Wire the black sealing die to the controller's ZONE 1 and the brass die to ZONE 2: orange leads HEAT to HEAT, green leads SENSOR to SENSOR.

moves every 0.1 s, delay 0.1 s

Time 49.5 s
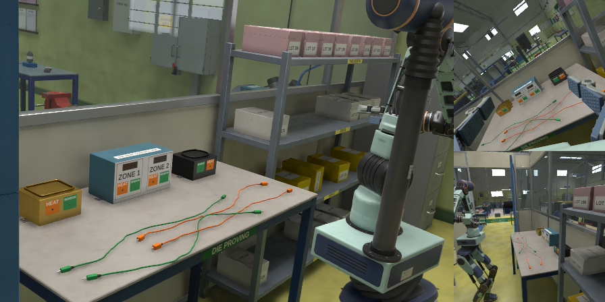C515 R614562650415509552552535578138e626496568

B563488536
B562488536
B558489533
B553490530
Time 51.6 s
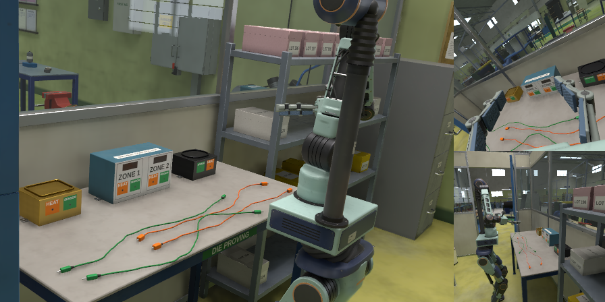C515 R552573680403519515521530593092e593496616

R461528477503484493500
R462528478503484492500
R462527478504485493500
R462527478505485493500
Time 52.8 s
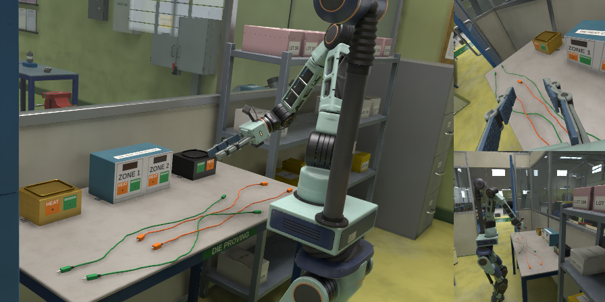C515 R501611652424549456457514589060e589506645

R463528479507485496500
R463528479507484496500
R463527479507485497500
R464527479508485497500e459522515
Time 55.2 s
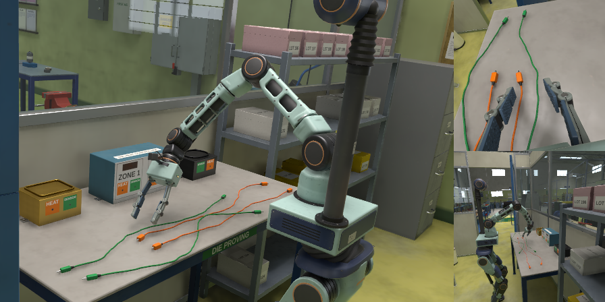C515 R452654615474574438408500539060e529538660

R501503491500499500476
R503506480
R503509473
R503512471
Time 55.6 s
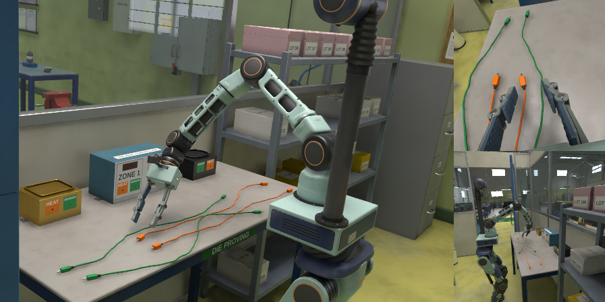C515 R452656610475574438407500538046e528539659

R502514479
R500514490
R500509497
hold
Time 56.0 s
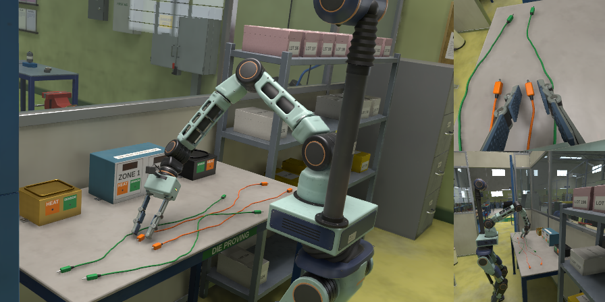C515 R453662602475574438407500538036e525542658

hold
hold
R500500500500499500464
hold
hold
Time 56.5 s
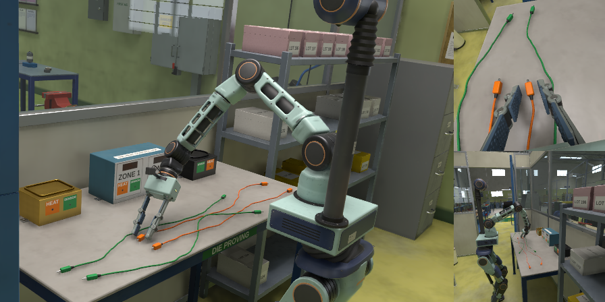C515 R453662602475574437407500537036e524543658

hold
hold
hold
hold
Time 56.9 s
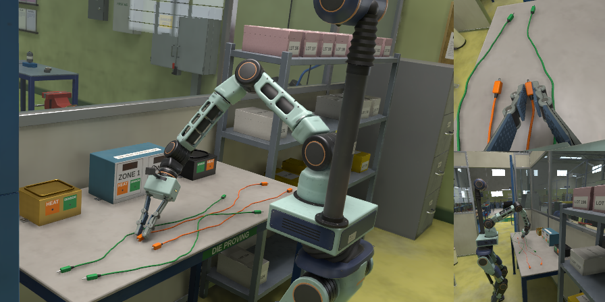C515 R453662602475574437407500537014e524543658

hold
hold
hold
R499490503500504500500
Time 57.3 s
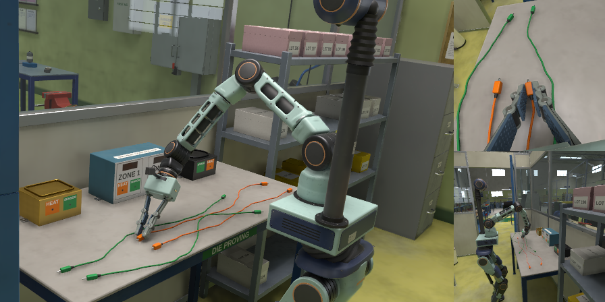C515 R453662602475574437407500537013e524543658

R498479506500508500500
R499472509500512500500
R497472512500515500500
R496479515500517500500
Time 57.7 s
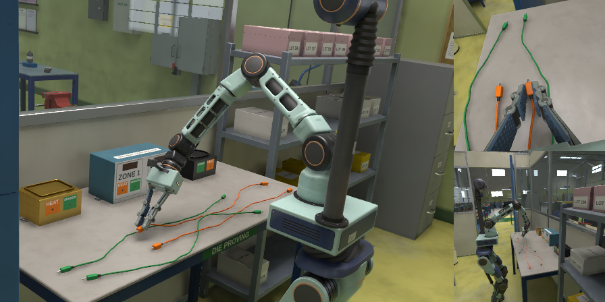C515 R452654605468574441412500548013e530536658

R495489517500517500500
R495496518499517500500
R495499519499517501500
R496500520500518501500
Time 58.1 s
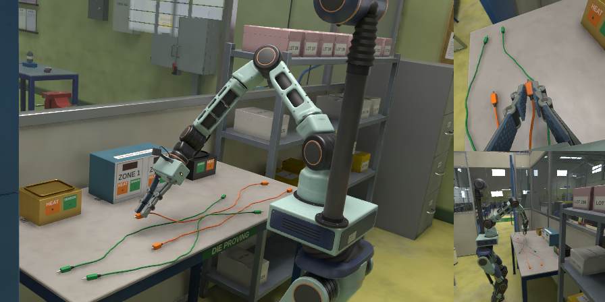C515 R450648612454574451427500569013e538530660

R496500519500518500500
R495500519500517500500
R495500519500517500500
R496499520500518500500
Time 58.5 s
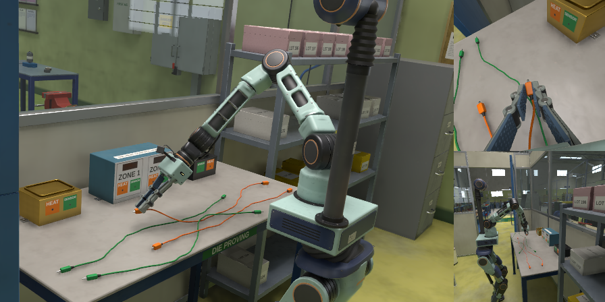C515 R449649620442574465448500586013e547535669

R496499520500518500500e516523523
R496499519500517501500e512522518
R495500519500517501500e509522516
R496500520500517500500e505519512
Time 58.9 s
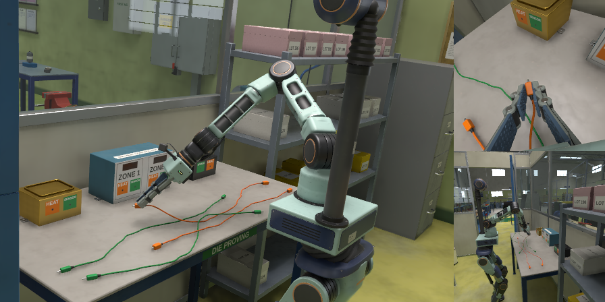C515 R447648629435574482473500596013e554544678

R496500520500518500500e502516509
R496500519500518500500e499514506
R496500519500517500500
R496500519500517500500
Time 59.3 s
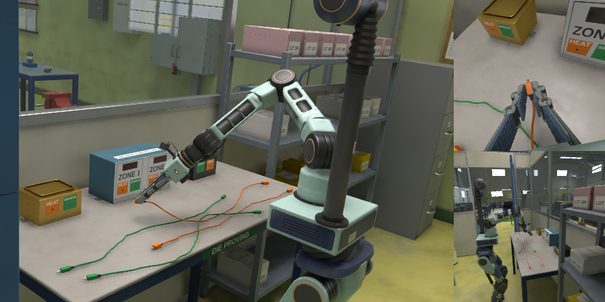C515 R446648638432574500500500600013e555551682

R496500519500518500500
R496500519500518500500
R496501519500517500500
R496501519500517500500
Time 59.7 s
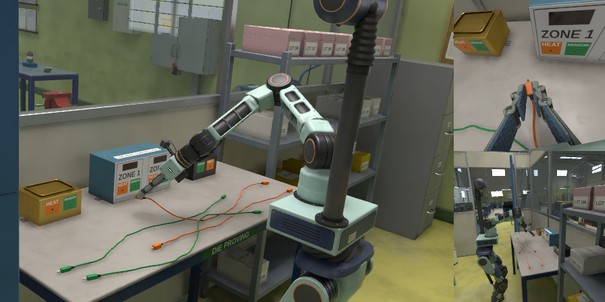C515 R444648647435574518527500596013e551555682

R494502519500517500500
R488505520501516500500
R483508520501515500500
R482509517500512500500
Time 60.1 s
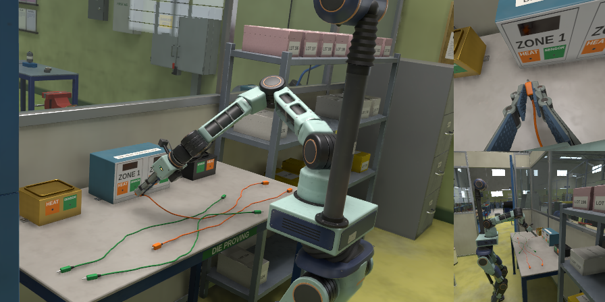C515 R441649656441573534550500586013e545557680

R484507513500508500500
R489504509500504500500
R492501506e497506500
R496500503
